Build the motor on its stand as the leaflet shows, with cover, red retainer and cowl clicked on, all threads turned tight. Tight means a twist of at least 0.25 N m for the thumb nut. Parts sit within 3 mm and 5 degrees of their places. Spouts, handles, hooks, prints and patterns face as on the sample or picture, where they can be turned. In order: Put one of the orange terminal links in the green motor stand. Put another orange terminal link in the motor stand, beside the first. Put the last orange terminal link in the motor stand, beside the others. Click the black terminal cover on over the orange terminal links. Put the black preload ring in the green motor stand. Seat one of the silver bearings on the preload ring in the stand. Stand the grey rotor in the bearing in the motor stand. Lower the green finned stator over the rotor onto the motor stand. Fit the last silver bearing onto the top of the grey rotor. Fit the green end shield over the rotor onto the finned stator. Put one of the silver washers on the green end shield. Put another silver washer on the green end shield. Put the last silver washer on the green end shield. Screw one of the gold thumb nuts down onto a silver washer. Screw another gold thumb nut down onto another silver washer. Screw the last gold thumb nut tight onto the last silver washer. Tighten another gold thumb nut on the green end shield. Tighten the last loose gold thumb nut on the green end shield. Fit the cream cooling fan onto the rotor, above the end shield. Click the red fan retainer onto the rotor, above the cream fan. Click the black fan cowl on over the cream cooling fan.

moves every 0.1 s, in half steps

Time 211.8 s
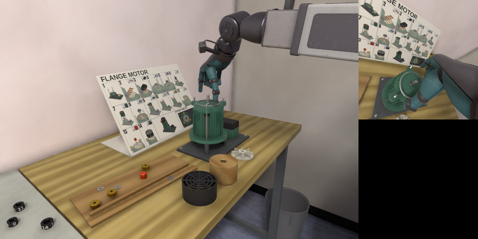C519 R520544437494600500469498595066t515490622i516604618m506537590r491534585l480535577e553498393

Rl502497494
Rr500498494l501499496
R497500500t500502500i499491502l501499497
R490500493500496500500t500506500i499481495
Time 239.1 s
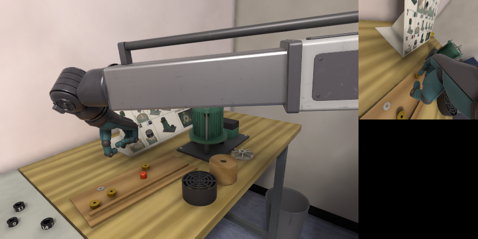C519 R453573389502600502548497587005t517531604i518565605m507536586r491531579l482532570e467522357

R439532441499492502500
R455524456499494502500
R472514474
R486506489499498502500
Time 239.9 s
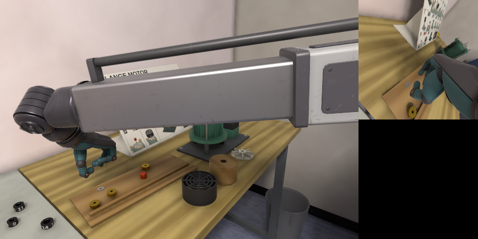C519 R443579379501600502544498590005t517531604i518565605m507536586r491531579l482532570e458527348

R502518501
R503536500
R504556501
R503566500
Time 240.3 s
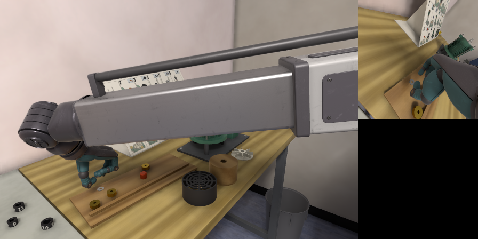C519 R443588379501600502544498590005t517531604i518565605m507536586r491531579l482532570e459533347

R502552501
R502530501
R500512503
hold
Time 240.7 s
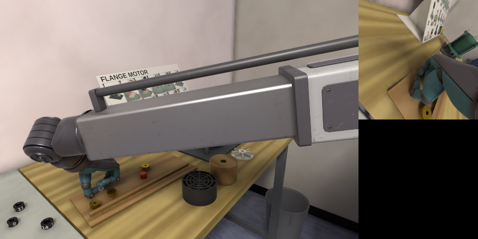C519 R443594379501600502544498590005t517531604i518565605m507536586r491531579l482532570e459540347

hold
Rt500503500i500497500
Rt500505500i500496499
Ri500496499
Ri500496499
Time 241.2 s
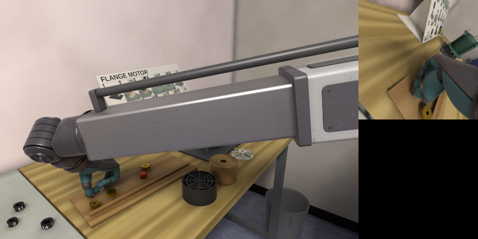C519 R443594379501600502544498590000t517535604i519561604m507536586r491531579l482532570e459540347

Rt500502500i500496500
Rt500498500i500500501r500500499
R502502501t500500499i500498499m500500499r500500497l501500499
Rt501503498i501495498m500498496r500499496l501499496
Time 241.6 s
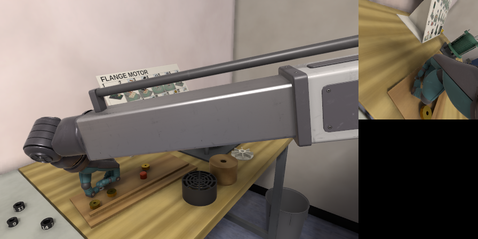C519 R443594379501600502544498590000t517534604i519559604m507536586r491531578l482532570e459540347

Rt501504498i501496498m500498496r500499496l502499496
Rm500498496r500499496l501499496
Rm500498496r500499496l501499496
Rt500503498m500499496r500499496l501499496
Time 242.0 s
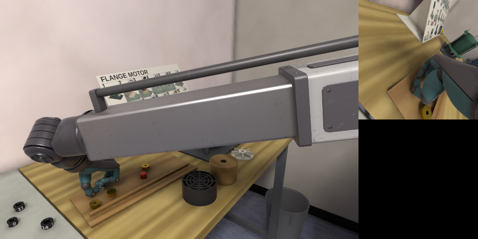C519 R443594379501600502544498590000t518535604i519560604m507533581r491530574l483531564e459540347

Rm500499496r500499496l501500497
Rm500499496r500499496l501500498
Rm500499496r500499496l500500498
R500500503
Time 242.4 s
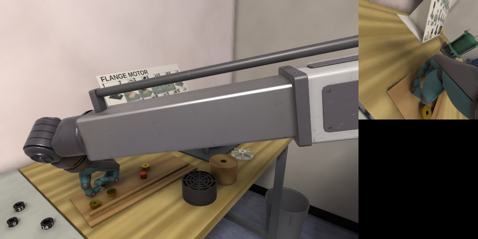C519 R443594379501600502544498590000t518535604i519560604m507532576r492529570l484530561e459540347

R500498503m500500497r500500496l500501499
R502492504
R508482506
R522468514
